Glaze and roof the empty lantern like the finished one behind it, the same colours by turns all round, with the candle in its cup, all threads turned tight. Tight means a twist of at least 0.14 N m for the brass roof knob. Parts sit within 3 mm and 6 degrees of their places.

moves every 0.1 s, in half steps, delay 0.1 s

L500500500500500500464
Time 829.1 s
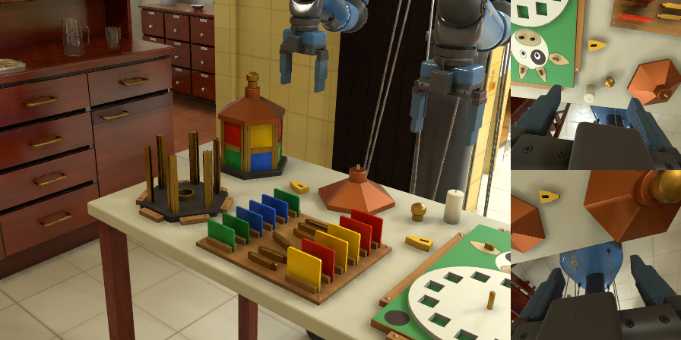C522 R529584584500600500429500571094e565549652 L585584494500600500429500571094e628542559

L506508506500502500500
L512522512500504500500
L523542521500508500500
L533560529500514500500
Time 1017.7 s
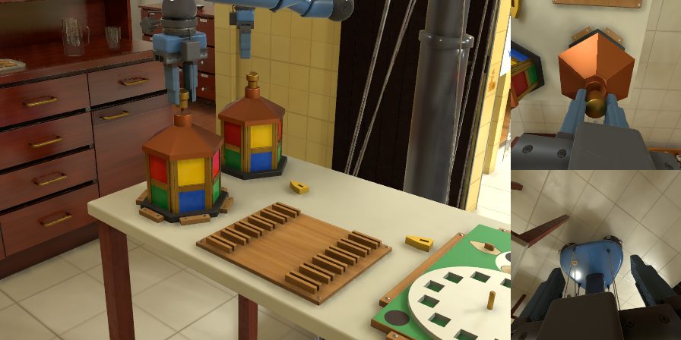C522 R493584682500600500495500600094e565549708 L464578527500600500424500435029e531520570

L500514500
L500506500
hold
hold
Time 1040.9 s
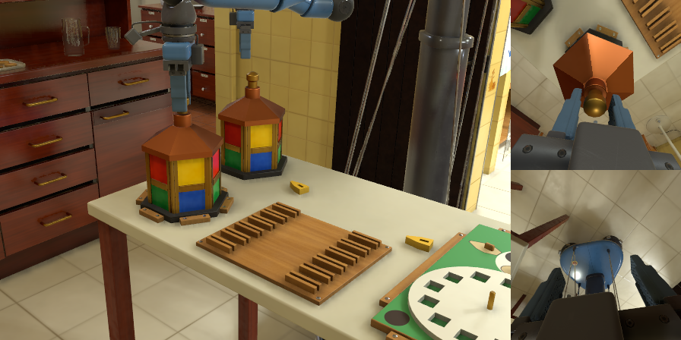C522 R493584682500600500495500600094e565549708 L464581527500600500516500401041e531520570

hold
hold
L500498500500500500460
hold
hold
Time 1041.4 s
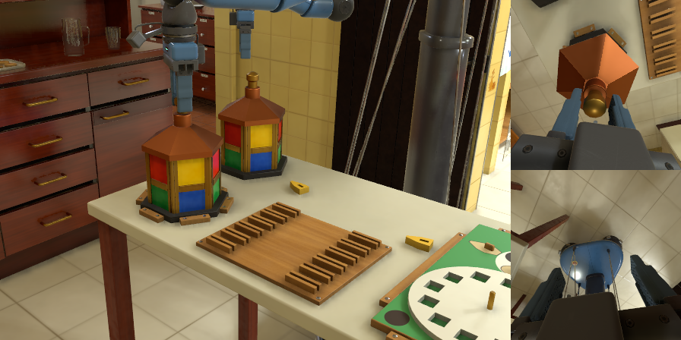C522 R493584682500600500495500600094e565549708 L464581527500600500533500406041e531520570

hold
hold
hold
L500500500500502500500
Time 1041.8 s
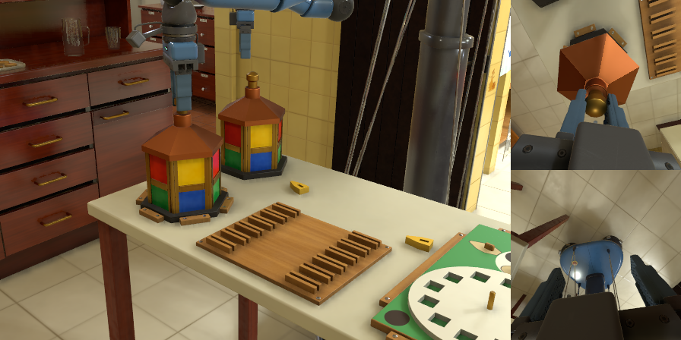C522 R493584682500600500495500600094e565549708 L464581528500600500533500406029e531520570

L500502500500516500500
L500502500500534500500
L502502500500564500500
L502502500500592500500
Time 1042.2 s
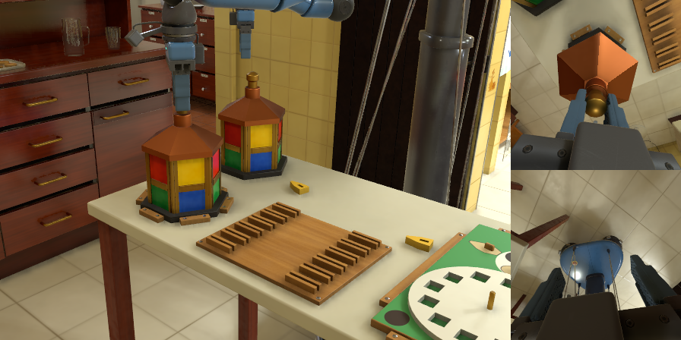C522 R493584682500600500495500600094e565549708 L464581528500600500506500400029e531520570

L502502500500606500500
L500502498500608500500
L500502498500608500500
L500502498498608500500
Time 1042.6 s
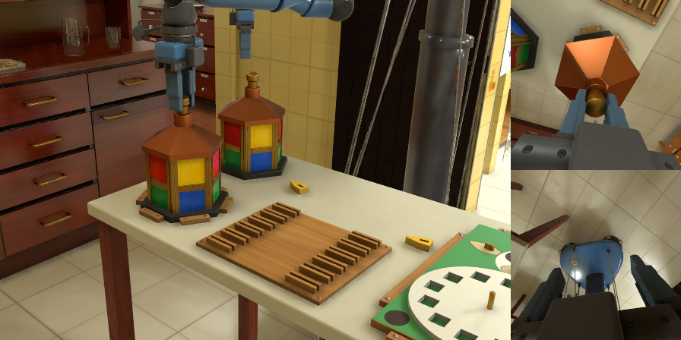C522 R493584683500600500495500600094e565549708 L464581528500600500433500426029e531520570

L500502498498608500500
L500502498500608500500
L500502498500606500500
L500502498500608500500
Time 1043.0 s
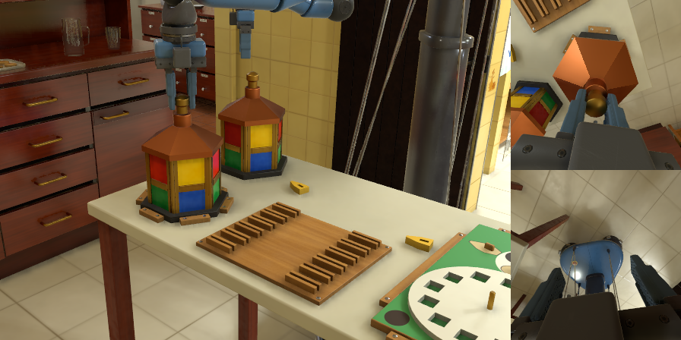C522 R493584683500600500495500600094e565549708 L464581528500600500400500498029e531520570

L500502498500608500500
L500502498500606500500
L500502498500608500500
L500502498500608500500
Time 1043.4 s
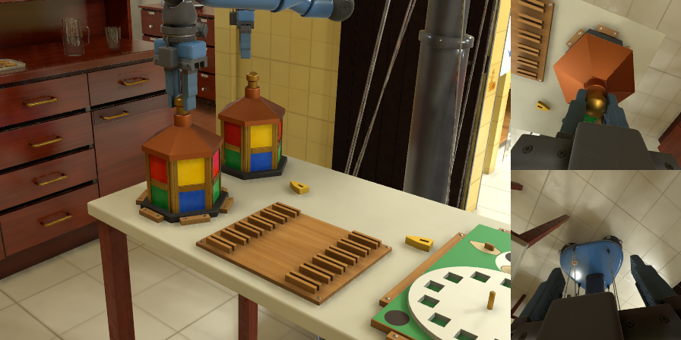C522 R493584682500600500495500600094e565549708 L464581528500600500430500571029e531520570

L500502498500608500500
L500502498498608500500
L500502498498608500500
L500502498500608500500
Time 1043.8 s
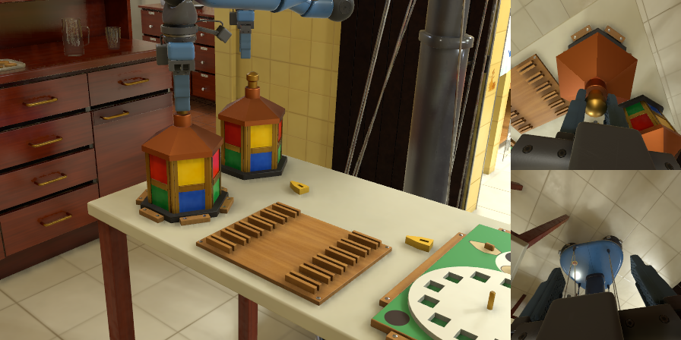C522 R493584682500600500495500600094e565549708 L464581528500600500504500600029e531520570

L500502500500606498500
L500502500498606500500
L500502500500608500500
L500502500500608500500
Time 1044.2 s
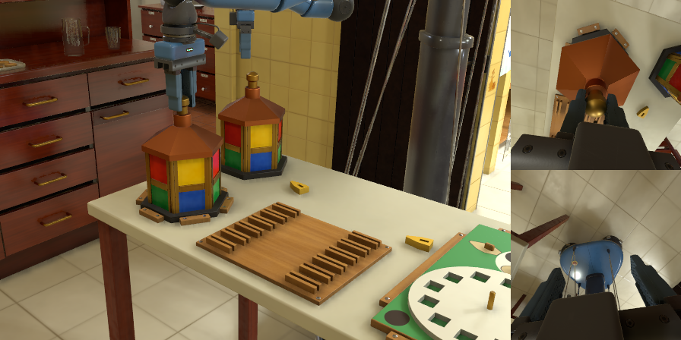C522 R493584682500600500495500600094e565549708 L464581527500600500568500573029e531520570

L500502500500608500500
L500502500500608500500
L500502500500608500500
L500502500500608500500
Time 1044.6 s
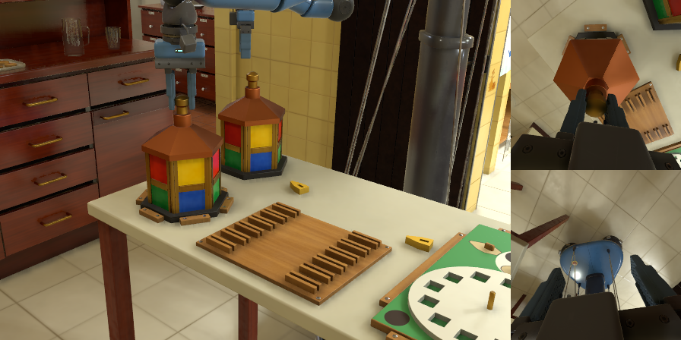C522 R493584682500600500495500600094e565549708 L464581527500600500600500490029e531520570

L500500500500606500500
L500500500500600500500
L500500500500562500500
L500500500500522500500
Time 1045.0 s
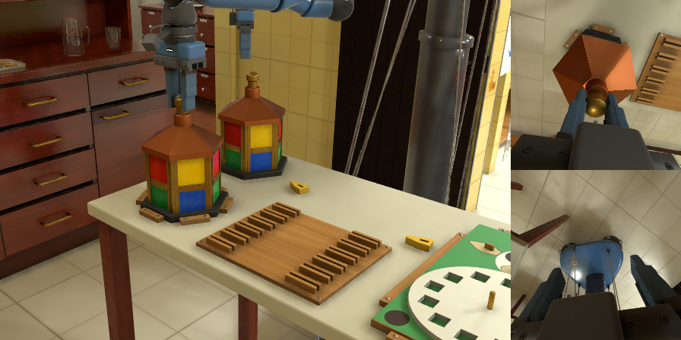C522 R493584682500600500495500600094e565549708 L464581527500600500572500431029e531520570

hold
hold
L502500500500500500512
hold
hold
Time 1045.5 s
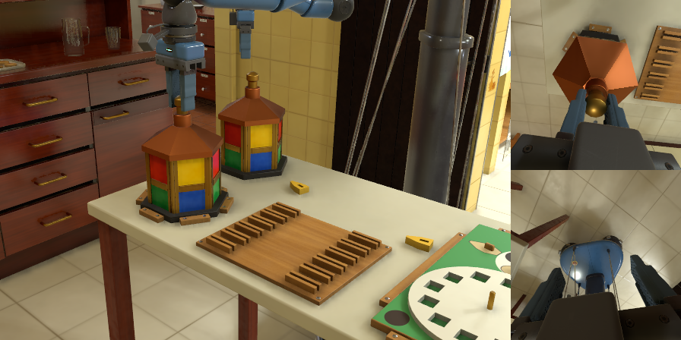C522 R493584682500600500495500600094e565549708 L464581527500600500571500430031e531520570

L500500500
L500500500498496500500
L500498500498484500500
L500498500500466500500
